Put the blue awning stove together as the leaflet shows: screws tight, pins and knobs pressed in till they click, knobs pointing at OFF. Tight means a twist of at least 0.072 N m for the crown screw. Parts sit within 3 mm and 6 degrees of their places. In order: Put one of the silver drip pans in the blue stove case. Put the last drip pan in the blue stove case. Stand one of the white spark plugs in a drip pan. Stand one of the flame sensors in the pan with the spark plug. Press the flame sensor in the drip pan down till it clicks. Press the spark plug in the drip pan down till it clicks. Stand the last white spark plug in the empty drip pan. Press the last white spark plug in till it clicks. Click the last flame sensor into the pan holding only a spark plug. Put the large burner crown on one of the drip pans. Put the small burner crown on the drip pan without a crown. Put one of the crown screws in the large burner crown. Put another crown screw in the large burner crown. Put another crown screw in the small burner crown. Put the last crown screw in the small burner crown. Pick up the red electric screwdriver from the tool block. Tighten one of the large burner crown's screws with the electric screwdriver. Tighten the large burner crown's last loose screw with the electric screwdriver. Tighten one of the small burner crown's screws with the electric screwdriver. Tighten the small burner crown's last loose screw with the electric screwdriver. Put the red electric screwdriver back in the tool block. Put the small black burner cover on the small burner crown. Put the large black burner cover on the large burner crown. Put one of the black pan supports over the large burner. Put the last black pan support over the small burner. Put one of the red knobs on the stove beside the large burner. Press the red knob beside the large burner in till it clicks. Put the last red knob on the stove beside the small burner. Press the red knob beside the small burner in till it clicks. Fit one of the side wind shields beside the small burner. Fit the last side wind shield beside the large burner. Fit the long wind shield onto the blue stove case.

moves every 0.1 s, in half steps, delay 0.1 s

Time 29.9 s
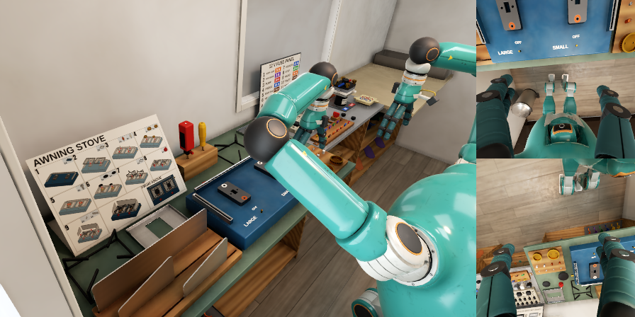C533 R625605464500600500424500436126t500425646i512574647m488574647e696563473 L554619446500600499577500564126t500575645i512426647m488426647e513575385

hold
B504500504
B515500513
B530500526
B544501537
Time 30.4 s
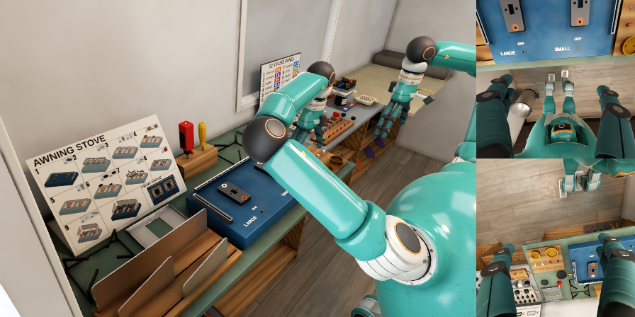C533 R620605466500600500425500433126t500425646i512574647m488574647e693563476 L550619446499600500575501566126t500575645i512426647m488426647e511575385

B553502545
B558503549
B558502549
B554502547
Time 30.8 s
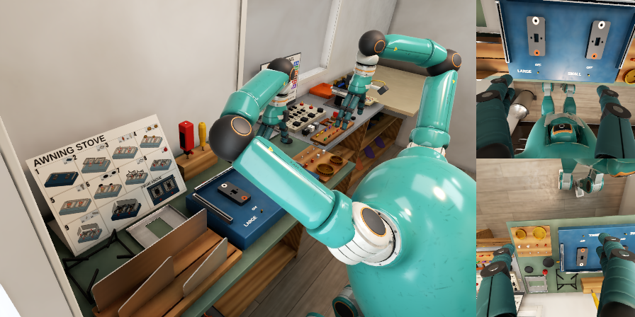C533 R590605481500600500435500424126t500425646i512574647m488574647e664563498 L523619452500600499565501576126t500575645i512426647m488426647e495575384

B545502539
B534501529
B519500518
hold
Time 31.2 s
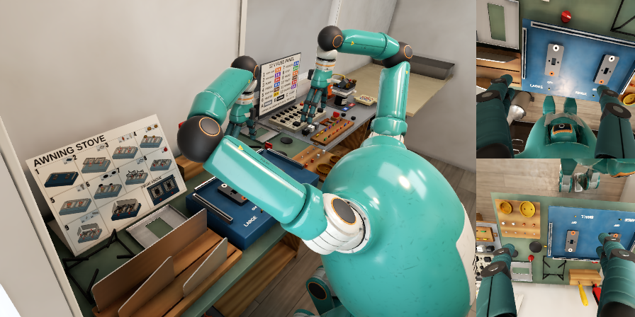C533 R565605489501600500444500417126t500425646i512574647m488574647e634563516 L502620453500600499557500582126t500575645i512426647m488426647e481575382

hold
hold
hold
hold
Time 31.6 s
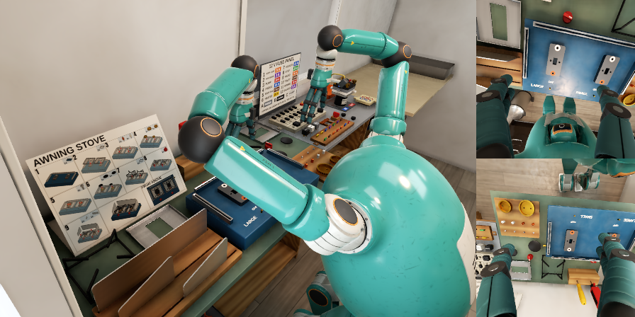C533 R566605488500600500444500417126t500425646i512574647m488574647e632563517 L503619452500600500556500583126t500575645i512426647m488426647e480575382

hold
hold
L484512490500488500500t500497500i500503500m500503500
L464526482500476500500t500489500i500511500m500511500
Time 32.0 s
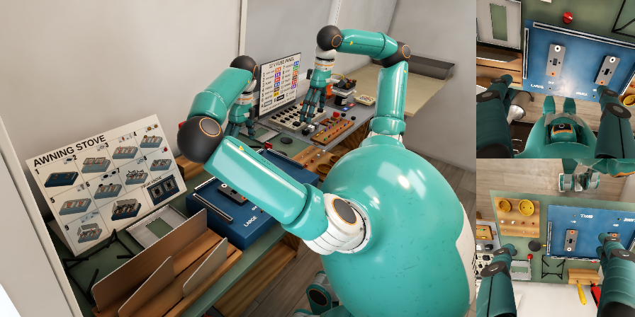C533 R566605489500600500444500417126t500425646i512574647m488574647e632563517 L502619452500600499556500583126t500575645i512426647m488426647e480575382

L452534476500470500500t500488500i500512500m500512500
L450534472500466500500t500492500i500504500m500505500
L448536472500464500500t500492502i500506501m500506501
L448538472500464500500t500502500i500502500m500502500
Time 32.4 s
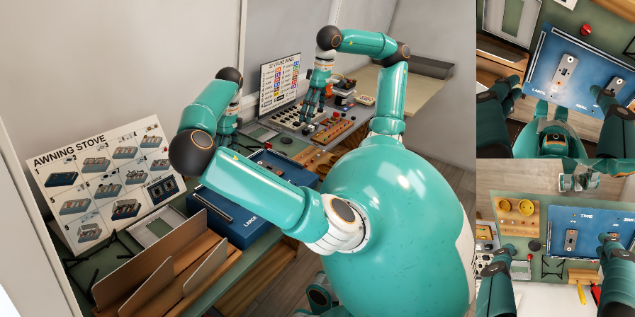C533 R566605489500600500444500417126t500425646i512574647m488574647e632563517 L492627447500600500534500594110t500563646i512436647m488437647e477578375

L448538472500464500500t500501499i500503499m500503499
L448538472500464500500t500500498i500501499m500501499
L448538472500464500500t500489501i500508501m500508501e496510466
L448538472500464500500t500473501i500520501m500520501e496512468
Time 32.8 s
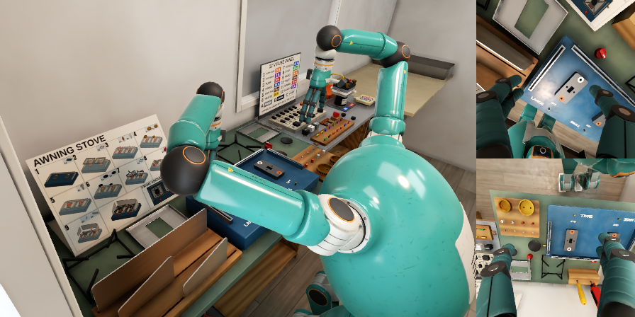C533 R566605489500600500444500417126t500425646i512574647m488574647e632563517 L480635440501600499507500600105t500562645i512440647m488440647e474583367

L448536474500464502500t500501500i500499500m500499500
L448540474500464502500m500493499
L450540474500464500500
L452542474500464500500
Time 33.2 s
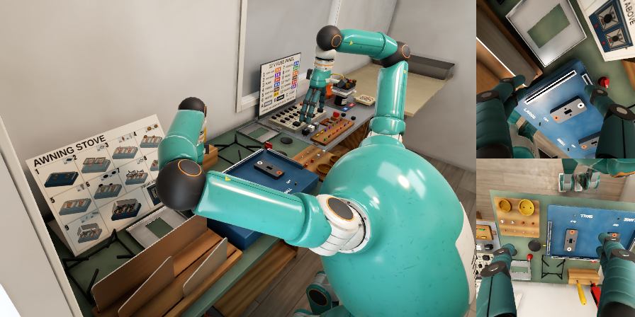C533 R566605489500600500444500417126t500425646i512574647m488574647e632563517 L469644435500600500479500598098t500558646i512443647m488443647e473586360

L450542474500464500500
L450544474500464500500
L452544474500464502500
L452542474500464502500
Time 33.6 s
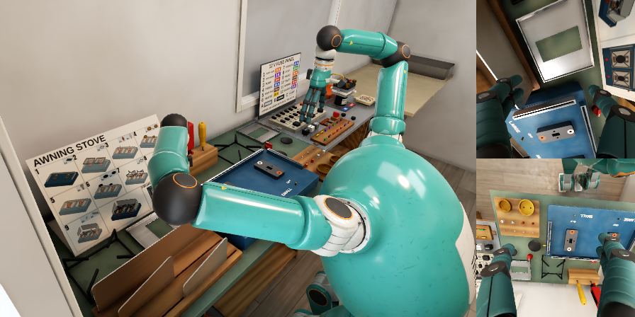C533 R566605489500600500444500417126t500425646i512574647m488574647e632563517 L458653429501600500453500588103t500561646i512440647m488441647e472591356

L452542474500464500500
L452542476500466500500e498512492
L460538480500470500500e498510496
L468530484500476502500e498508498
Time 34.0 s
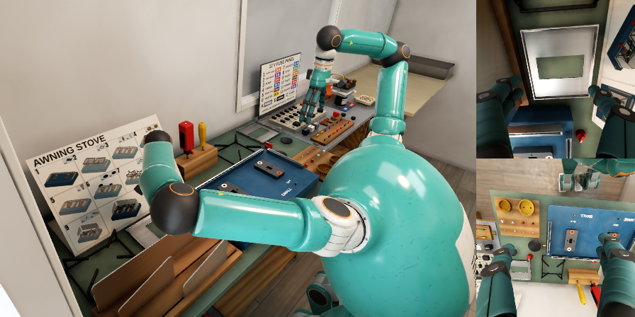C533 R566605489500600500444500417126t500425646i512574647m488574647e632563517 L447663424500600500432501573104t500561646i512440647m488441647e472594353

L482516490500486502500
L494504496
hold
hold
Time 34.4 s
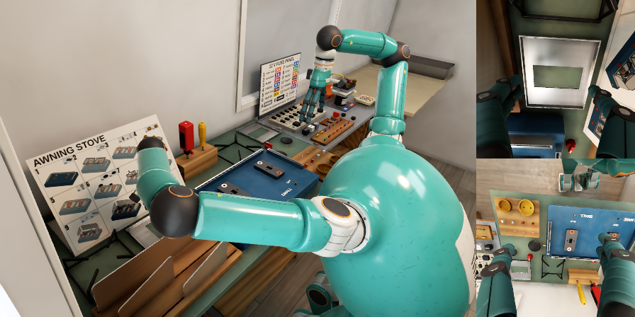C533 R566605489500600500444500417126t500425646i512574647m488574647e632563517 L444666422500600500425500567104t500561646i512440647m488441647e471596353

hold
L502524506
L504548510500502500500
L504554510
L502546506
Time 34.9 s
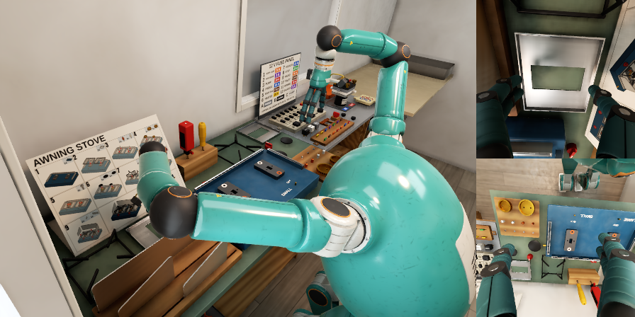C533 R566605489500600500444500417126t500425646i512574647m488574647e632563517 L444671423500600500426500567104t500561646i512440647m488441647e471598354

L500538504
L500532502
L500520500
hold
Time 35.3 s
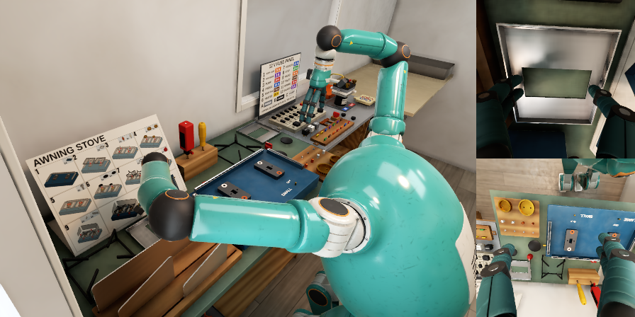C533 R566605489500600500444500417126t500425646i512574647m488574647e632563517 L445680424500600500426500567104t500561646i512440647m488441647e469601356

hold
Lt500504500i500496500m500496500
Lt500510500i500488500m500489500
Li500486499m500489500
Li500492500m500493500
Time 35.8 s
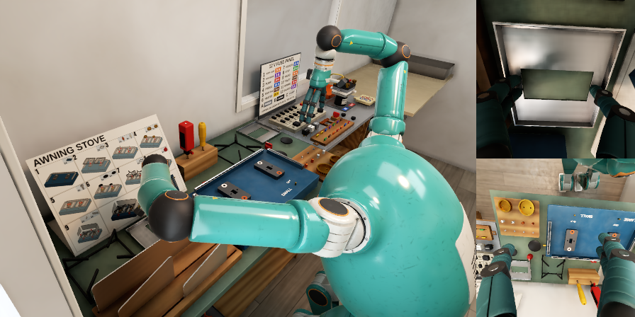C533 R566605489500600500444500417126t500425646i512574647m488574647e632563517 L445680424500600500426500567113t500565646i512435647m488436647e469602356

Lt500506498i500494498
Lt500507498i500494498m500496499
Lt500508497i500493497m500495498
Lt500509497m500494498
Lt500510497i500492497
Lt500511497i500491497m500493498
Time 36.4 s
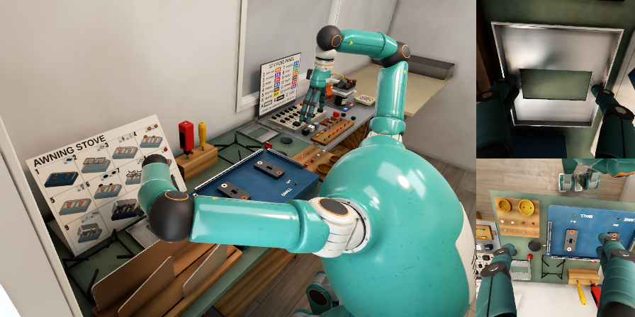C533 R566605489500600500444500417126t500425646i512574647m488574647e632563517 L445680424500600500426500567117t500567647i512433648m488433648e469601355

Lt500512496i500490496m500492497
Lt500513495
Li500489496m500491497
L500498500t500514494i500488495m500490496
L500476500i500487495m500489496
L500450500
L502422502i500486495m500488496
L502406502m500487495e510462498
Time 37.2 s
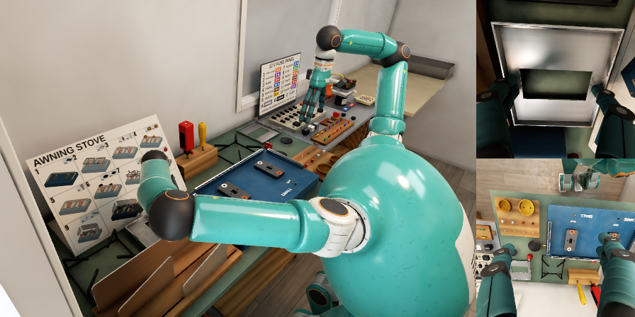C533 R565605489500600500444500417126t500425646i512574647m488574647e632563517 L444675424500600500426500567117t500567646i512433648m488433648e470600355

L502396502i500485494e512458498
L508400504m500487495e512462500
L530410516i500485494m500487495
L554428526m500486494
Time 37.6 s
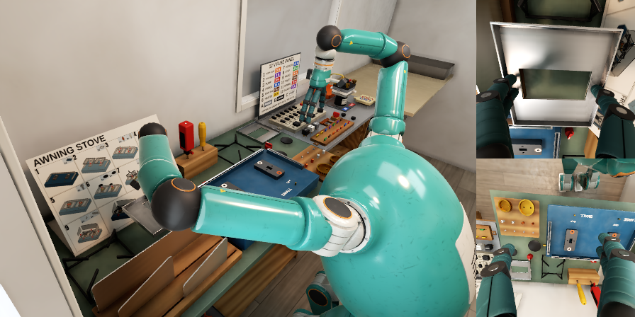C533 R566605489500600500444500417126t500425646i512574647m488574647e632563517 L445654424500600500426500567117t500566646i512432647m488432647e472591354

L574456536
L588480542i500484493m500486494
L592494546m500485494
L592498546i500484493
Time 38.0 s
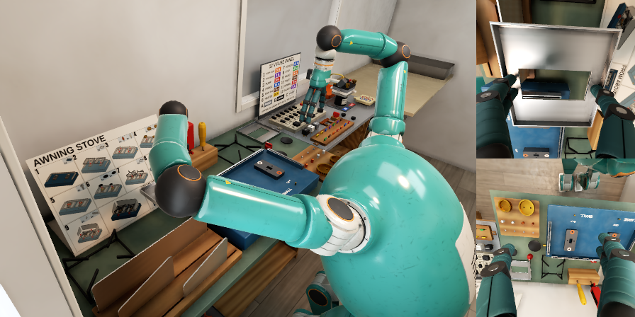C533 R566605489500600500444500417126t500425646i512574647m488574647e632563517 L461643432499600500426500567117t500565647i512431647m488431647e474586357

L594498546i500484493m500485494e504482542
L594500546e508476548
L592502546500498498500i500484493
L590508544
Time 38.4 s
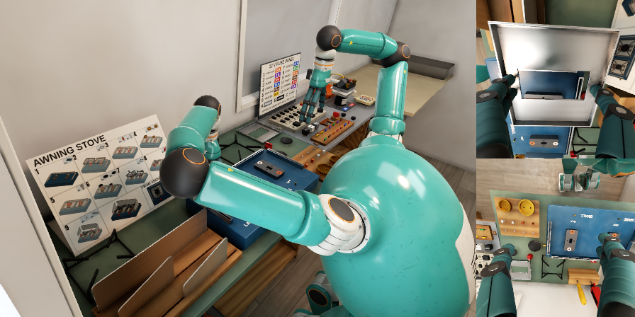C533 R566605489500600500444500417126t500425646i512574647m488574647e632563517 L481643442499600500426499567117t500564647i512430647m488430647e475582367

L574520536m500485493
L556534528
L538546518
L522550510t500518494
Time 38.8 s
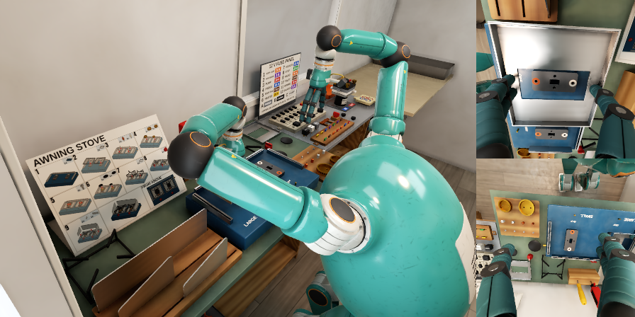C533 R566605489500600500444500417126t500425646i512574647m488574647e632563517 L498647450499600499425500567117t500564647i512430647m488430647e476581378

L510548504e496514514
L504542502
L502526500
Lt500519493
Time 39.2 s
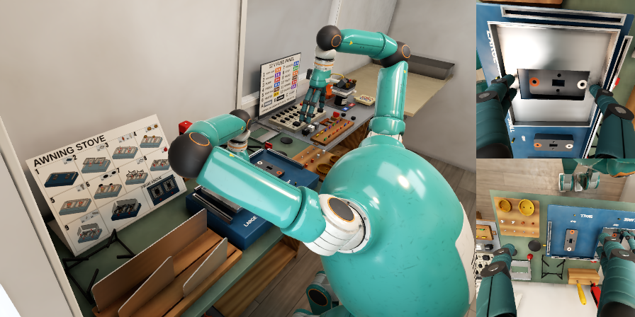C533 R566605489500600500444500417126t500425646i512574647m488574647e632563517 L501658451500600500425500567117t500563647i512430646m488430646e475585382

hold
hold
Lt500520493m500486494
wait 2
L494498510502502502500
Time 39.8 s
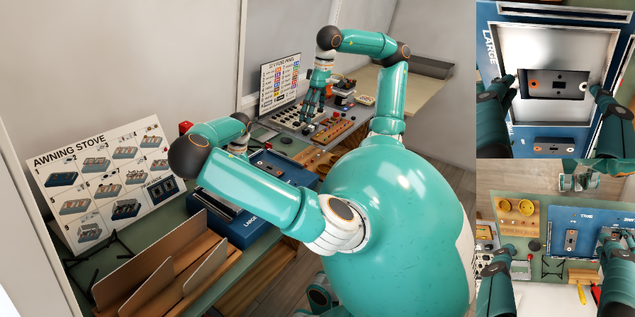C533 R566605489500600500444500417126t500425646i512574647m488574647e632563517 L501659451500600500425500567117t500563647i512430647m488430646e475585382

L490498518t500521493
L492500512
L498500504t500521492
Lm500485495
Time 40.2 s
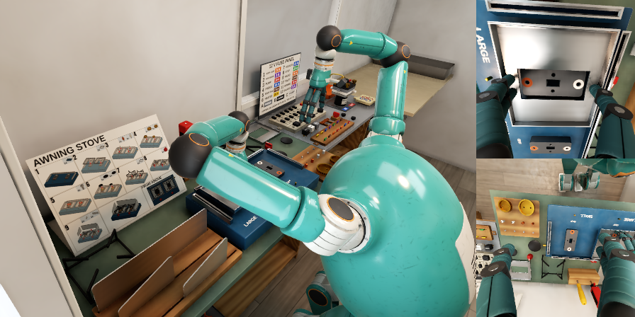C533 R566605489500600500444500417126t500425646i512574647m488574647e632563517 L499659453499600500426499567117t500563647i512430647m488430646e475586384

Lt500522491
hold
Lt500523491
Lm500485493
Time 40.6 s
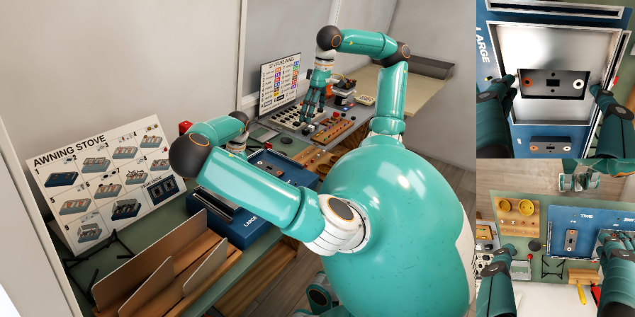C533 R566605489500600500444500417126t500425646i512574647m488574647e632563517 L500659454499600501426499567117t500564647i512430647m488430648e475586384

hold
Lt500523491
L500504498t500523491
L500510498502502500500m500485492
L500512498
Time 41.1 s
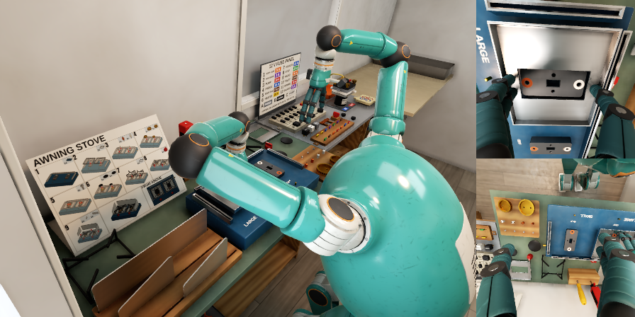C533 R566605489500600500444500417126t500425646i512574647m488574647e632563517 L500660453499600501426499567117t500564647i512430647m488430648e475586384

L500510498500500498500t500523491m500484492
Li500483493
L500502500t500524491
hold
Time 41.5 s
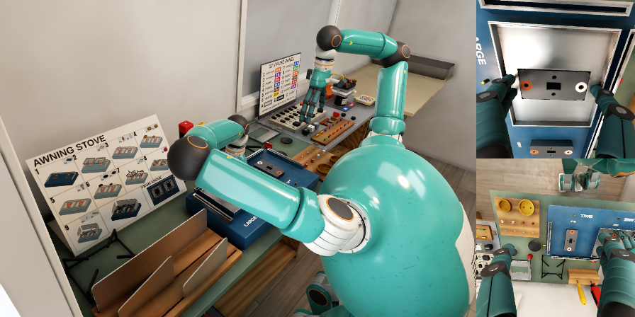C533 R566605489500600500444500417126t500425646i512574647m488574647e632563517 L500662453500600501426499568117t500564647i512430647m488431646e474587383

hold
Lm500483493
L500504500t500524490
L500514500i500482492m500482493
L500516500
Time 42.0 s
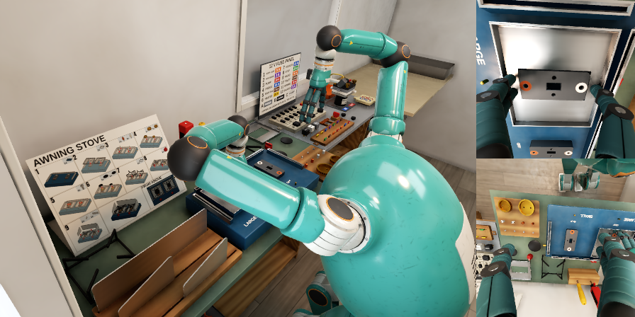C533 R566605489500600500444500417126t500425646i512574647m488574647e632563517 L500663453500600501426499568117t500565647i512431647m488431647e474587383

Lt500525490
Lm500482492
Lt500525489i500481491
Lm500481491
Lt500507497i500498498m500498498
Lt500499500i500502500m500502500
Lt500482502i500516503m500516503
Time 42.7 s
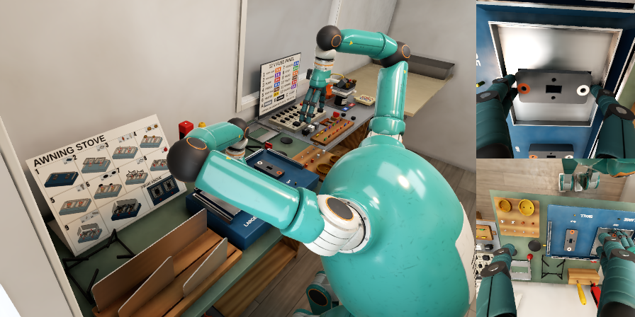C533 R566605489500600500444500417126t500425646i512574647m488574647e632563517 L500664453500600501426499568117t500565646i512431647m488431647e474588384

Lt500466501i500528504m500528504
Lt500470500i500525503m500524503
Lt500479501i500519503m500518503
Lt500487501i500512502m500512502
Lt500495500i500506501m500505501
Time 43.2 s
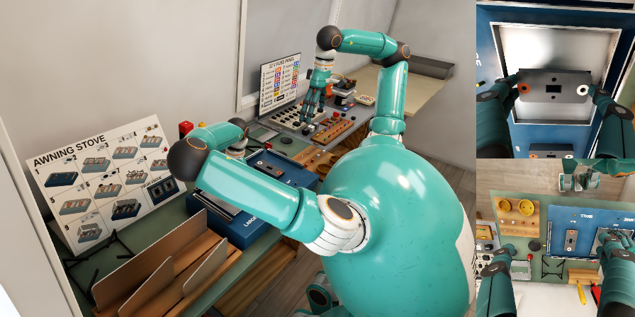C533 R566605489500600500444500417126t500425646i512574647m488574647e632563517 L500664453500600501426499568106t500559647i512436648m488436648e474588384

Lt500498500i500503500m500503500
Lt500501500i500501500m500501500
Lt500501500i500501500m500501500
Lt500502500i500500501m500499500
Li500499500
Lt500501499i500501500m500501500
Lt500504499i500501499m500501499
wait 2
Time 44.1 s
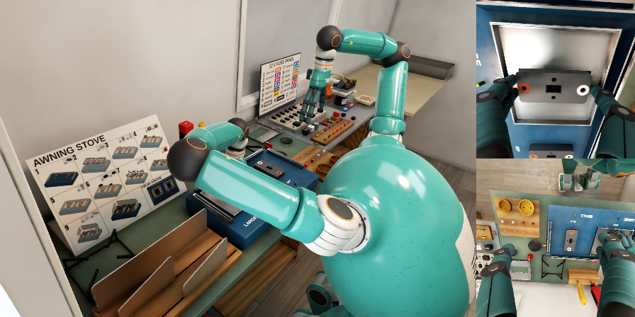C533 R566605489500600500444500417126t500425646i512574647m488574647e632563517 L500664453500600501426499568113t500565646i512434647m488434647e474588384

R500500504
R502498510500498502500 Li500501500
R502496516500498504500e514506504 Lt500502499
R504494522500496506500e518506502 Lt500503499
R504492526498494506500e522510504
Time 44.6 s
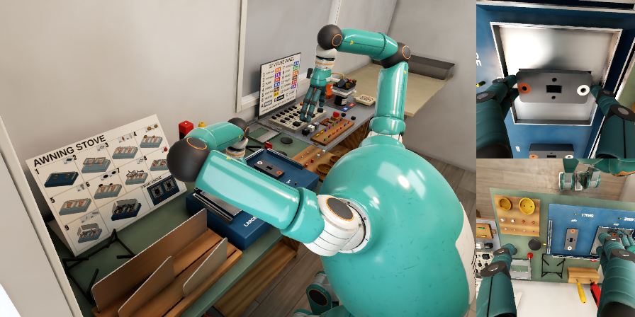C533 R566605491499600500445499416126t500425646i512574647m488574647e633564518 L500664453500600501426499568114t500565646i512434646m488434646e474588384

R506494532498494508500e524516508
R508494538498492510500e526518510 Lt500503499
R508494542498490510500e528522512
R508496546498488510500e528526514 Lt500504499
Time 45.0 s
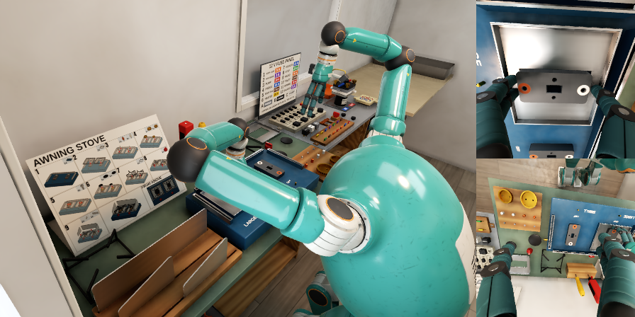C533 R567603497492600498450494414126t500425646i512574647m488574647e639567520 L500664453500600501426499568114t500565646i512434646m488434646e474588384

R510498550498486510500e528530516
R510500550498484512500e526534518
R508506550498480512500e524538520 Lt500504499
R506510550498478512500e518540522
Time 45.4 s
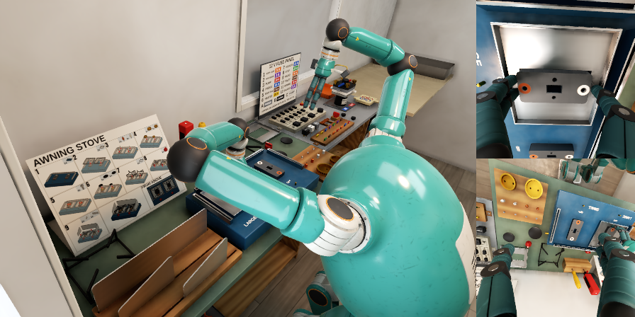C533 R569603508484599494460489409126t500425646i512574647m488574647e645574523 L500664453500600501426499568114t500566646i512434646m488434646e474588384

R504514550496476512500e514544526 Lt500504499
R500518548496472510500e506546528
R494524544498468510500e498546528
R488528538500466510500e492544528 Lt500505499
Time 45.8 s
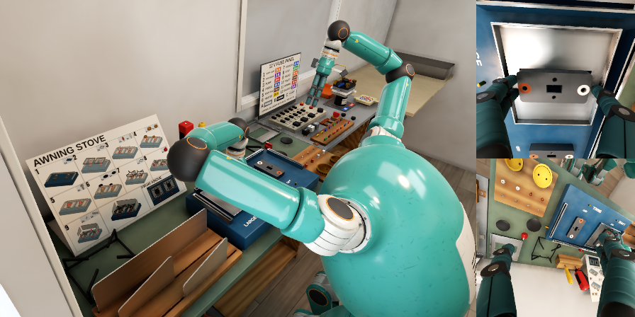C533 R569606518477597487480483404126t500425646i512574647m488574647e648584529 L500664453500600501426499568114t500566646i512435646m488435646e474588384

R480530532500464510500e484542528
R474534526502460508500e476540528
R470536520502458508500e468538528
R462532512504456508500e460530526
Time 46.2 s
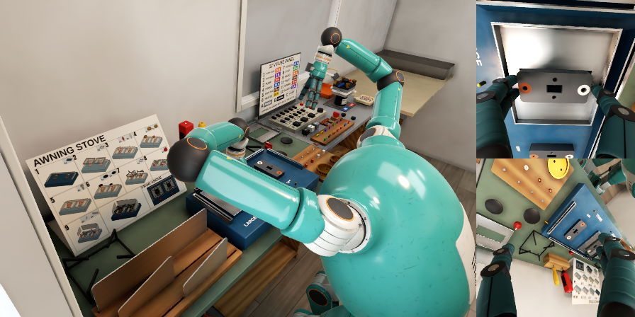C533 R565612525475595480509482402126t500425646i512574647m488574647e644594536 L500664453500600501426499568115t500566646i512435646m488435646e474588384

R458532506506454506500e454524524
R456528500508452504500e448518522
R454528496510452502500e444510518
R454524492510452502500e444504514
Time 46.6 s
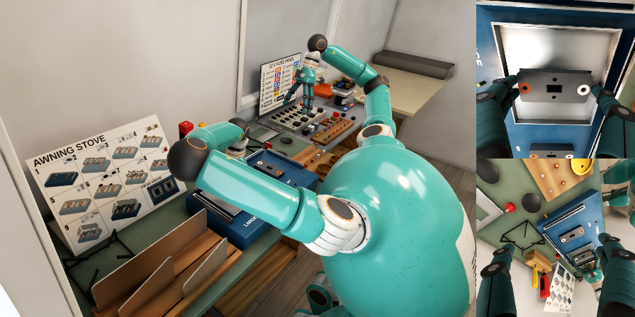C533 R556619526479594475544487411126t500425646i512574647m488574647e634600541 L500664453500600501426499568115t500566646i512435646m488435646e474588384

R454520488512454502500e444498510
R456518486514456500500e446492506 Lt500505498
R458514486514456500500e446486502
R462510486516458500500e450486500
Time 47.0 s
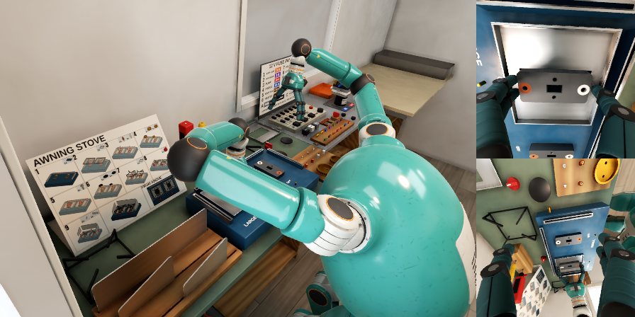C533 R546623523487597477573494432126t500425646i512574647m488574647e621599543 L500664453500600501426499568115t500566646i512435646m488435646e474588384

R466506486516462498500e456478496
R470504488516466496500e456478494
R474502488514468496500e464476492 Lt500506499
R476502490514470496500e466474490
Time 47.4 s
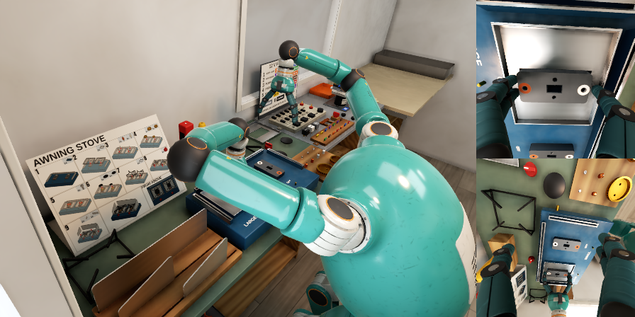C533 R538625520494599486590500456126t500425646i512574647m488574647e611595543 L500664453500600501426499568115t500566645i512435646m488435646e474588384

R480500494514476498500e472476490
R484498496512480498500e478482492
R488498496510482498500e484482492
R490498498508486498500e486488494
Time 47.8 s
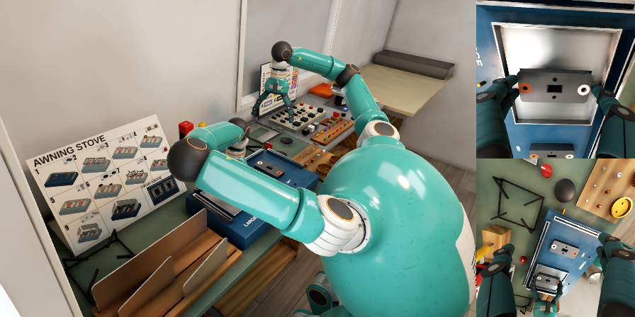C533 R534625519498600496597501475126t500425646i512574647m488574647e604590541 L500664453500600501426499568115t500567646i512435646m488435646e474588384

R492498498506490498500e488494496
Re494492496
hold
R500500500500500500500
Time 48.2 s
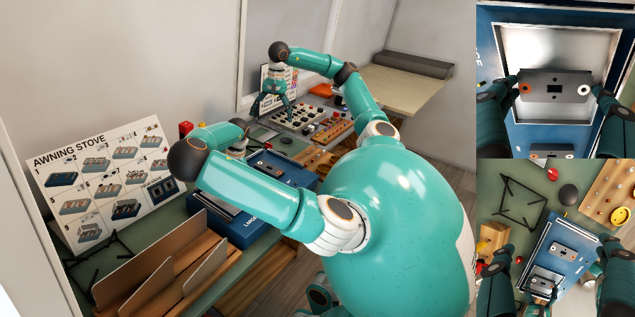C533 R533624518500600500598500483126t500425646i512574647m488574647e602588540 L500664453500600501426499568115t500567646i512435646m488435646e474588384

hold
hold
R500516524500490500500t500502500i500498500m500498500 L498488502t500506498
R500530550500480500500t500511500i500489500m500489500 L498474502
R502542572500472500500t500512500i500488500m500488500 L498470502
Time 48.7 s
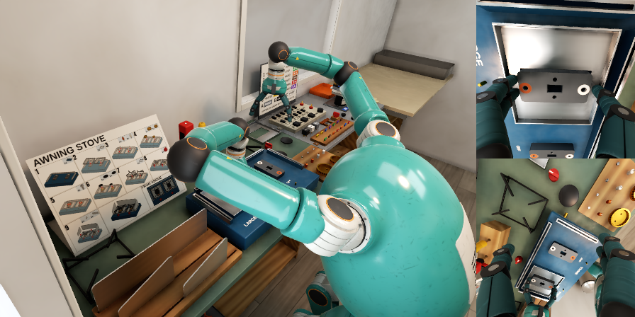C533 R533625520500600500599500486126t500425646i512573647m488573647e603589540 L500663453500600501426499568116t500568646i512435646m488435646e474588383

R502548584500466500500t500510499i500490499m500490499 L500474500t500498500
R502552592502464500500t500507502i500495501m500495501 L500484500t500495501
R502554594502464500500t500497500i500499500m500499500
R502554594502462500500t500499500 Lt500497501
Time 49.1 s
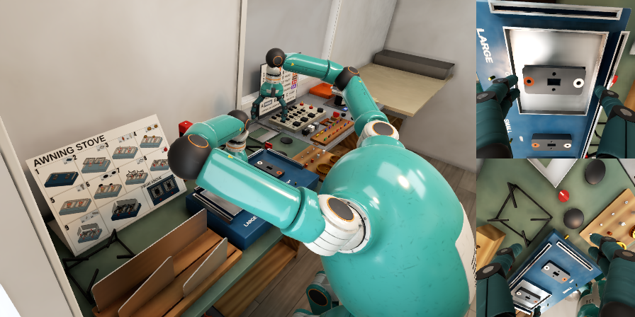C533 R533635537500600500600500510105t500438646i512560647m488560647e606594542 L500658453500600501426499568118t500569644i512435646m488435646e475586383

R502552592502462500500t500500498i500500499m500500499
R502552592502462500500t500510501i500493501m500493501
R502552590502462500500t500524501i500481501m500481501
R502552592502462500500t500499500i500501500m500501500
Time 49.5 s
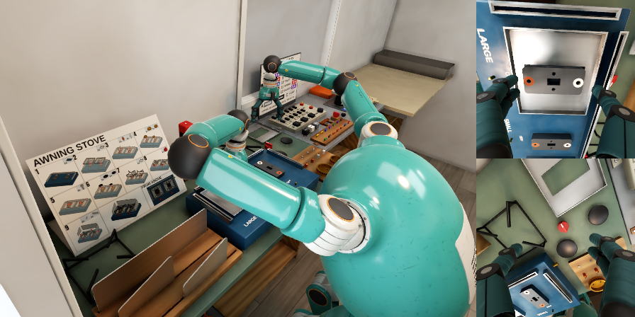C533 R532647558501600499593500537103t500439646i512559647m488559647e606600544 L500658453500600501426499568115t500567645i512435646m488435646e475586383

R504552592502464500500e476520500
R502552590502464500500t500487498e464520498
R502548586502464500500i500505499m500505499
R502540570502470500500
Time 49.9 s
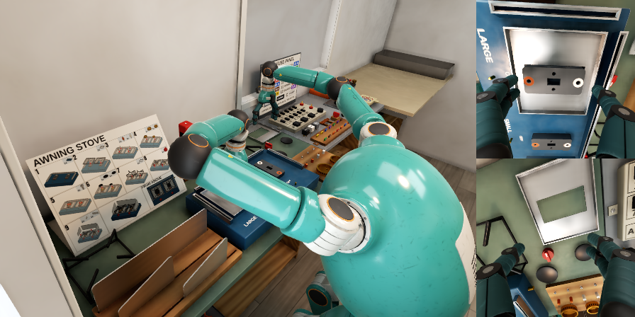C533 R532659578501600499579500561101t500440646i512558647m488558647e599605544 L500658453500600501426499568115t500567645i512435646m488435646e475586383

R500528552502478500500
R498514528502488500500
hold
hold
